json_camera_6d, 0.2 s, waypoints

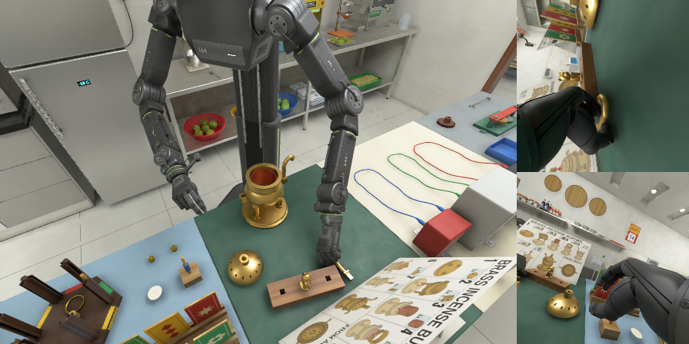R -162 104 710, 56 82 14, 12 9 -99, 31, tips 13 18 104, 20 61 105, 5 61 105, -8 34 56, -18 32 50. L 224 265 728, 46 86 22, 69 -50 52, 3, tips 14 -27 90, 16 -49 91, 6 -37 54, -8 -34 48, -18 -34 44. Base. Camera 705, -4 -72 -69
{"right": {"position": [-0.162, 0.104, 0.710], "rotation": [0.820, -0.570, 0.045, 0.119, 0.094, -0.988], "gripper": 0.031, "thumb": [0.013, 0.018, 0.104], "index": [0.020, 0.061, 0.105], "middle": [0.005, 0.061, 0.105], "ring": [-0.008, 0.034, 0.056], "little": [-0.018, 0.032, 0.050]}, "left": {"position": [0.224, 0.265, 0.728], "rotation": [-0.557, 0.083, 0.826, 0.691, -0.505, 0.517], "gripper": 0.003, "thumb": [0.014, -0.027, 0.090], "index": [0.016, -0.049, 0.091], "middle": [0.006, -0.037, 0.054], "ring": [-0.008, -0.034, 0.048], "little": [-0.018, -0.034, 0.044]}, "base": [0.000, 0.000, 0.000]}

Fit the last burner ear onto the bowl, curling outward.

{"right": {"position": [-0.162, 0.104, 0.710], "rotation": [0.820, -0.570, 0.045, 0.119, 0.094, -0.988], "gripper": 0.031, "thumb": [0.013, 0.018, 0.104], "index": [0.020, 0.061, 0.105], "middle": [0.005, 0.062, 0.105], "ring": [-0.008, 0.034, 0.055], "little": [-0.018, 0.032, 0.050]}, "left": {"position": [0.223, 0.262, 0.725], "rotation": [-0.557, 0.083, 0.827, 0.692, -0.505, 0.516], "gripper": 0.000, "thumb": [0.014, -0.032, 0.089], "index": [0.016, -0.044, 0.090], "middle": [0.006, -0.038, 0.053], "ring": [-0.009, -0.035, 0.048], "little": [-0.018, -0.034, 0.044]}, "base": [0.000, 0.000, 0.000]}
